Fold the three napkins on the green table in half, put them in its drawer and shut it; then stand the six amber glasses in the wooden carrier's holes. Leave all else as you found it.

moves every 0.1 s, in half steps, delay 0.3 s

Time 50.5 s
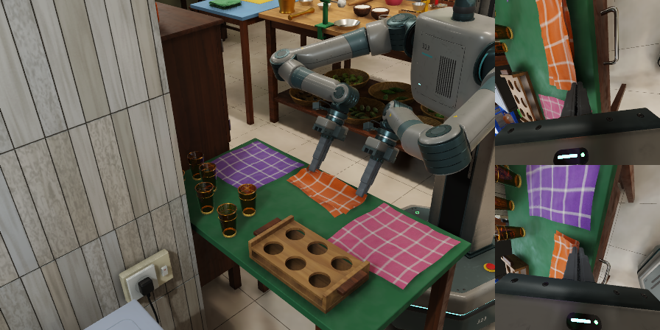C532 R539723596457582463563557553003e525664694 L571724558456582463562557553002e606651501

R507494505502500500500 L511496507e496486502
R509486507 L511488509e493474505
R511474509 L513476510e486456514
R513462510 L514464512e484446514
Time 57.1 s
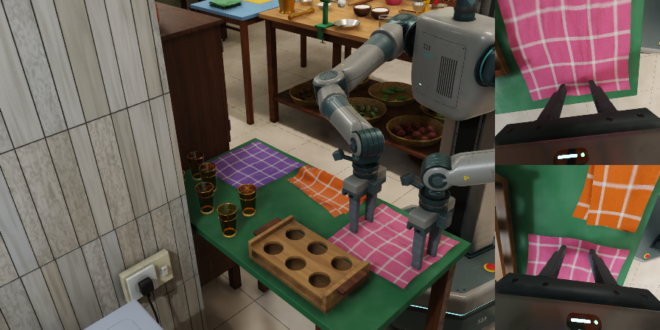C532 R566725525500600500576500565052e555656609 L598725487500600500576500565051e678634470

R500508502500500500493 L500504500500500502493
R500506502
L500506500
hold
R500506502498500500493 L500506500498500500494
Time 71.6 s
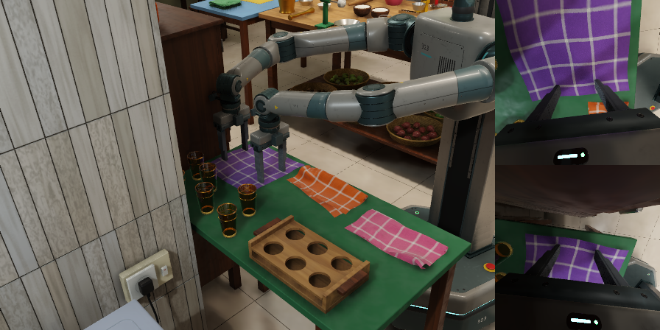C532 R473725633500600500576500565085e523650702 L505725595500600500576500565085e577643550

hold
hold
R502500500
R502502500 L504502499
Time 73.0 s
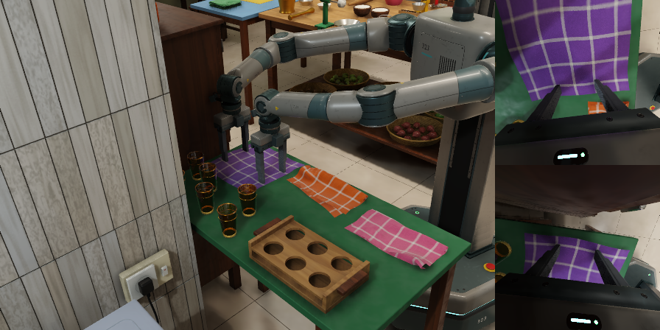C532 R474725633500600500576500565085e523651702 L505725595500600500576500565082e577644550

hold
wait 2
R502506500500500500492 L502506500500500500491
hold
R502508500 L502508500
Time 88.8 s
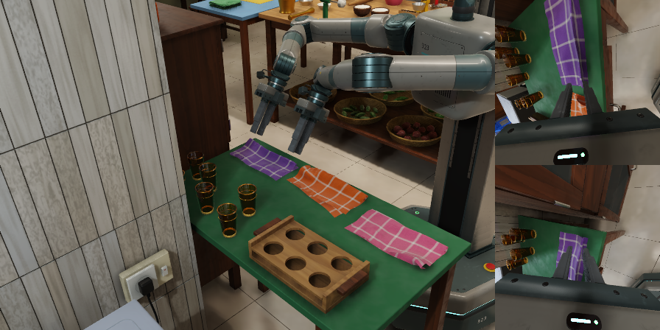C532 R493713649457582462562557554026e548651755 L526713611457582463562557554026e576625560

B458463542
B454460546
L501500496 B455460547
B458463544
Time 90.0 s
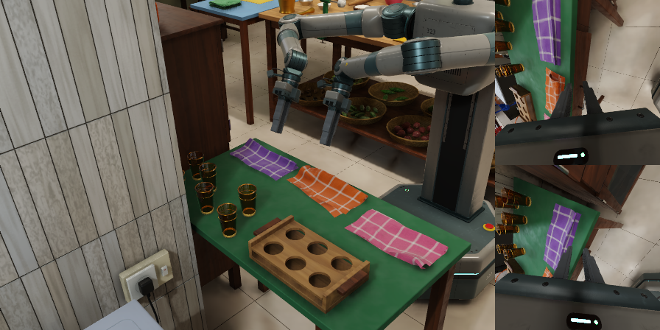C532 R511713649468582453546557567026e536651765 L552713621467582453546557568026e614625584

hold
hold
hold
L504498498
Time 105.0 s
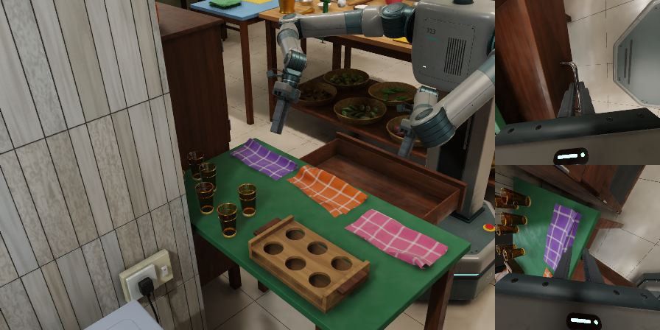C532 R511713649468582453547557568026e537650766 L623750636465589471566545559010e626676575

hold
hold
L504498501
L504498501500500500514
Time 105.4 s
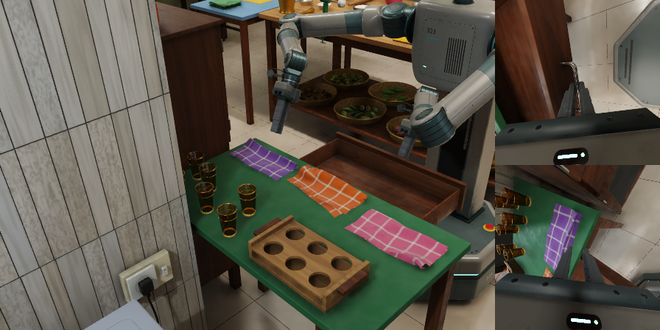C532 R511713649468582453546557567026e537650766 L623750636465589471566546559010e627676575

L506498503
hold
hold
L502496502
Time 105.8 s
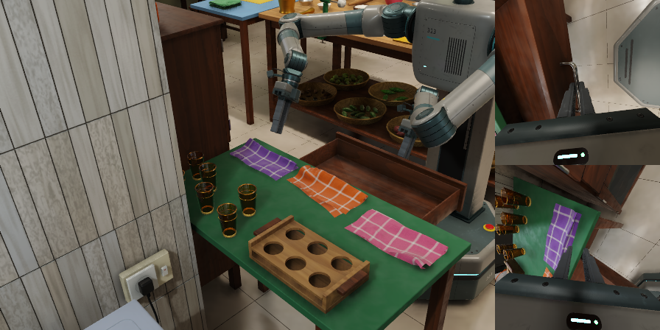C532 R511713649468582453546557567026e537650766 L623749636465589471567545559024e627676575

L504488503e490484503
L509480505e479470513
L513470508e470458518
L513470508e476468517
L511478507e485480510
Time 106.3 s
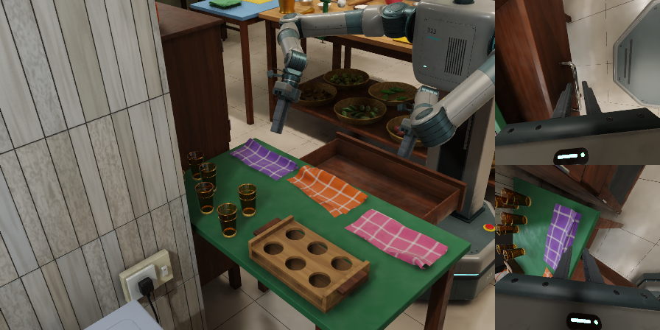C532 R511713649468582453546557567026e537650766 L623748637465589471566545559024e625675576

Le494490503
hold
hold
hold
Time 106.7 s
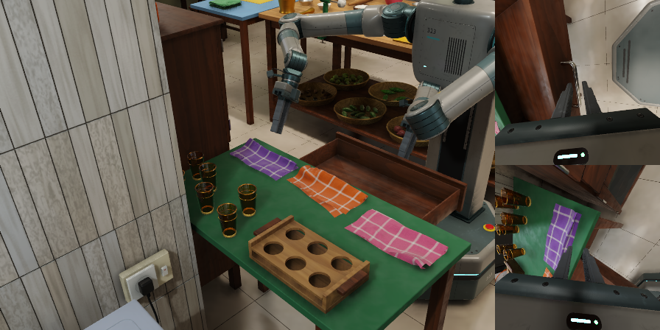C532 R511713649468582453546557567026e537650766 L625745638465589471566545559024e622671578

L502498502503500496500
R502498500500500500503 L504496503507500493500
L504492503510500487500
R502496500500500500503 L504486503514502482500
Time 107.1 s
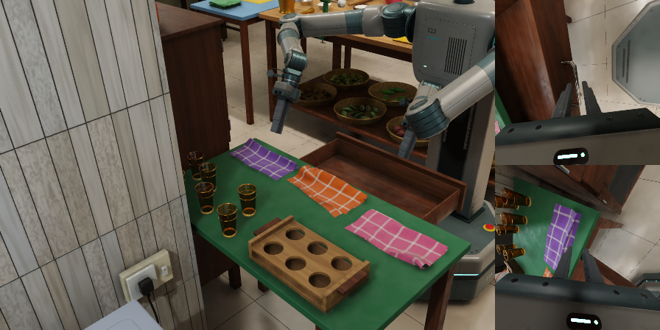C532 R511713649468582453546557567026e537650766 L625745638465589471567545559024e622671578

L504478501517502478500
L502468502519502475503
L498454502521502475500
L492440503521500475504
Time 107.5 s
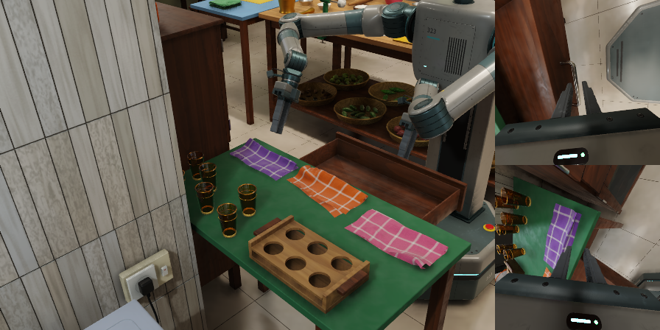C532 R511713649468582453547557567031e537650766 L625743638473594477571535562024e624667573

R502498498 L478420501521500477500
R499498496 L462408499520500479500
R496498497506504497500 L441412493516500484500
R494498499509506493500 L422424490511500489500
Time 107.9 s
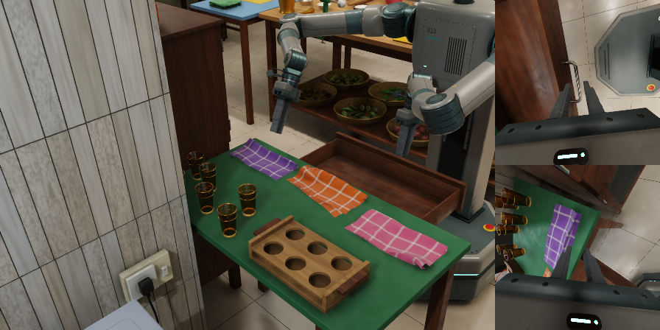C532 R511713649468582453547557567031e537650766 L624735639486598488575518564031e628658563

R492498499515508488500 L405442486507500493500
R488498502516510486500 L395452481
R486496500516510486500 L388460478
R484494502516510486500 L386466476
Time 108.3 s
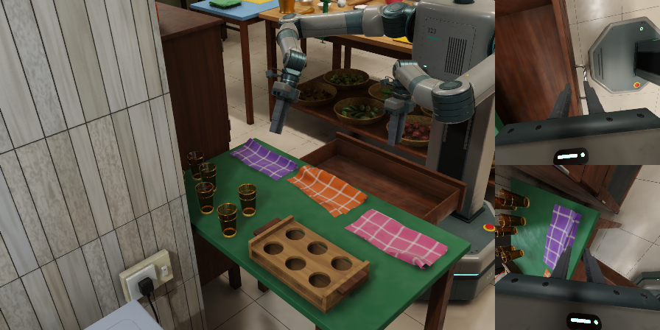C532 R510713649469585456550553568031e535650763 L613722637494600495576508565031e631646558

R484494502516510486500 L386470476
R482494502517510488500 L384474474500500500500
R482494502515510488500 L384476474
R480494501515510488500 L384478474
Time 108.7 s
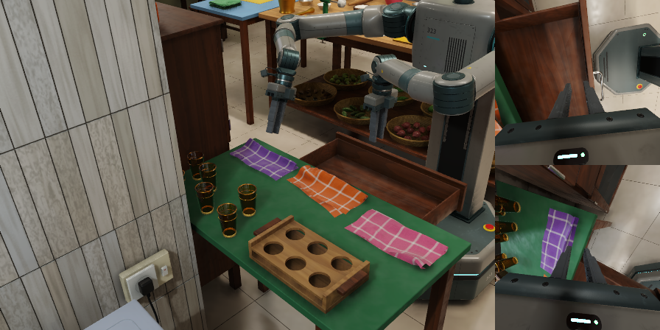C532 R507713649475591467558541570031e533649757 L593716634496600496576506565031e630641559

R480494503515510488500 L386480472500500502500e475486529
R478492501515508488500 L385482470e476488531
R478492501515508488500 L385484468e471490538
R478492501515508488500 L383484466500500502500
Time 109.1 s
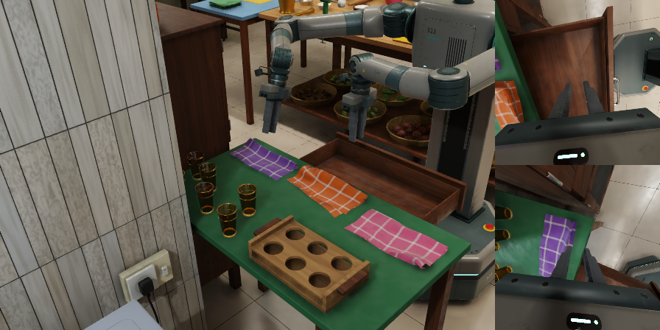C532 R503712649480595476565531569031e531648751 L574713630497600496576505565031e626639563

R478494501515510488500 L385488466
R478492501515510488500 L384488462
R478494499515510488500 L386490460
R477494497517510488500 L388494458500500502500
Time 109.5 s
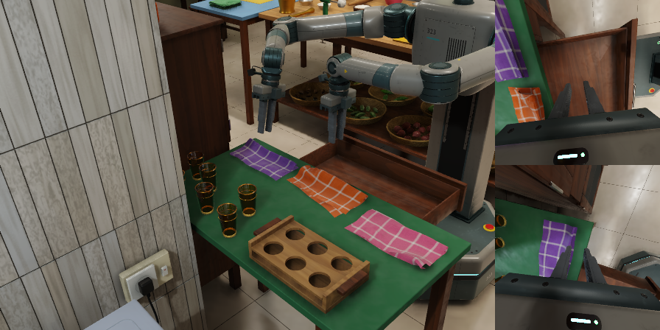C532 R499712650486598484570521568031e529648744 L555711624497600497576505565031e622638569

R477498497515508488500 L391498453
R477502495513508488500 L395504451e458512584
R479514495509506491500 L409518453e458514586
R481524494507504495500 L426530459
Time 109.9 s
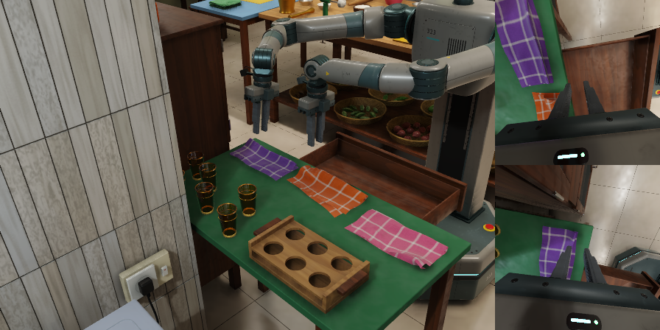C532 R495712649492599493574511566031e527647736 L537711618497600497576504565031e616639579

R487528494 L446536469
R489522495502500500500 L463530477
R496512497 L480518484
hold
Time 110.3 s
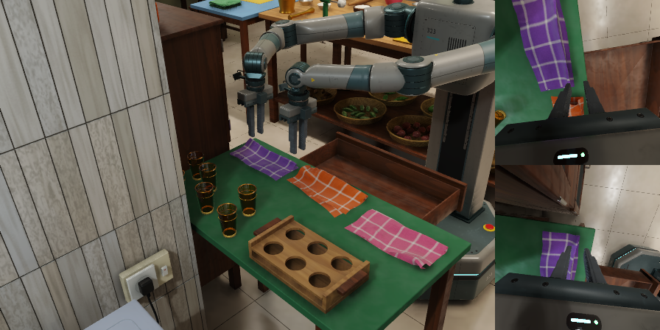C532 R492715648496600496576505565031e526647730 L525715612497600498576504565031e610641591

hold
R502498500 L502500500
hold
hold
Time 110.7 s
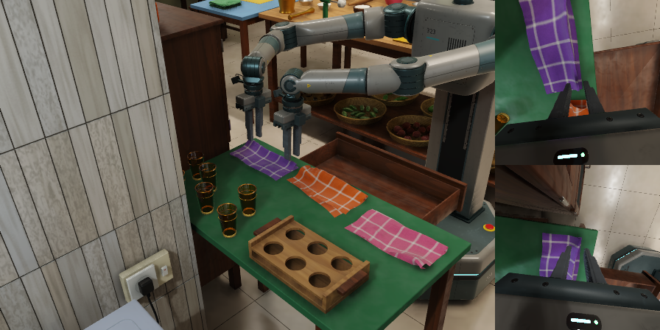C532 R491717648496600496576505565031e526648729 L523717610496600497576505565031e609643595

R502502500 L504502501
R502506500 L504506501
R502514500 L504512499
R502518500 L504518499
R502522500 L504524499
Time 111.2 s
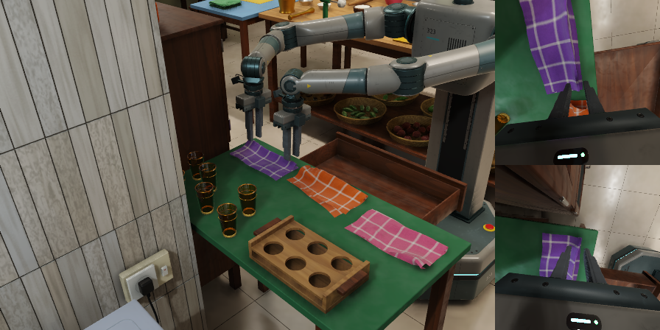C532 R491717648496600496576505565031e526648729 L523717610496600497576505565031e609643595

R502524500 L504526499
R502524500 L504524499
R502522500 L502520500
R502516500 L502516500
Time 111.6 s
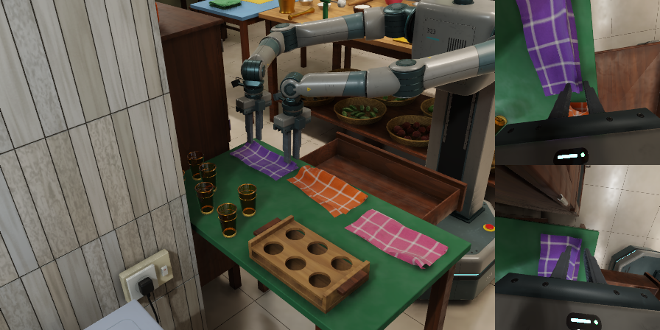C532 R491721648496600496576506565031e527650729 L523722610496600497576505565031e609645596

R502512498 L504512499
hold
hold
L504498499
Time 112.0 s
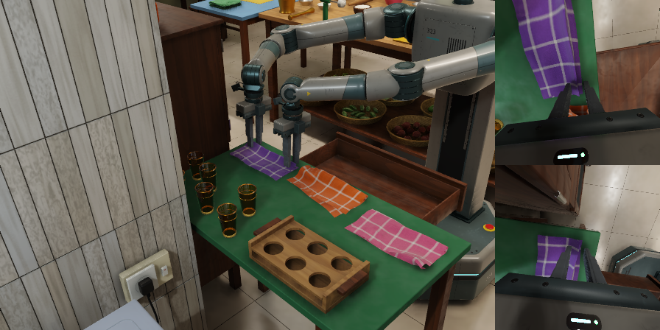C532 R491724648496600496576505565031e527652729 L522724610496600497576505565031e609647597

hold
hold
hold
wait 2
L506496499
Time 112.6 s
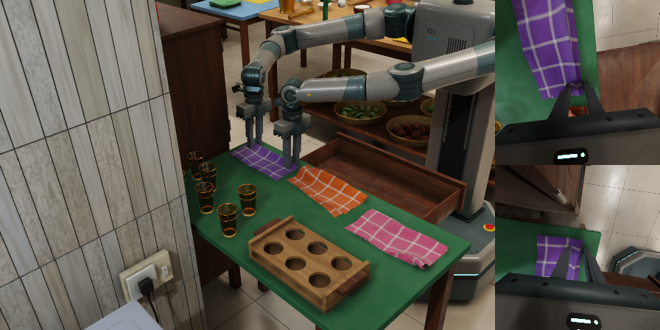C532 R491725648496600496576506565031e527652729 L523725610496600497576505565031e609648597

hold
hold
L506498499
hold
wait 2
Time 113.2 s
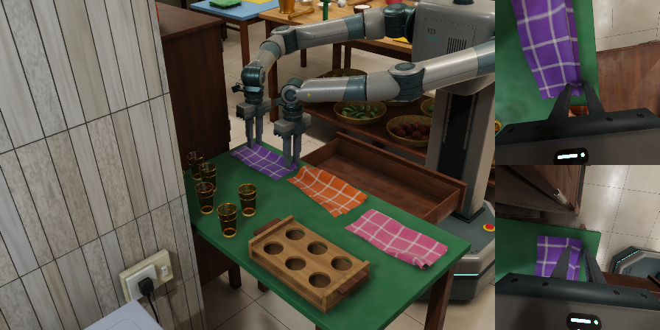C532 R491725648496600496576506565031e527652729 L523725610496600497576505565031e609648596

L504498501
R502500500 L504500501
R502502500502500500496 L504502501498500500495
R502504500 L504504499
R502504500 L504506499
R502504502500500500500 L504506499
R502506502500500500495 L504506499500500500495
